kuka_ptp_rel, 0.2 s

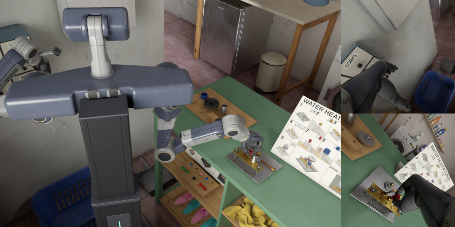R joints 56 5 48 116 16 -81 -46, 61 -580 101, -17 -16 -97, 48 -87 6, 2, tips 15 35 124, 16 59 126, 6 45 62, -10 43 56, -22 42 51. L joints 72 83 -55 125 76 -98 45, 402 260 339, 0 0 -100, -100 0 0, 96, tips 15 12 123, 21 -106 124, 4 -106 125, -13 -107 122, -28 -102 104. Torso joints 656. Base. Camera -824 -51 1102, 76 -15 -64, -17 -98 2

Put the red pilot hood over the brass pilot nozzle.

R: PTP_REL {A1 -0.22, A2 -0.64, A3 -0.08, A4 -0.32, A5 0.26, A6 0.86, A7 0.24}
R: GRIP(0.0)
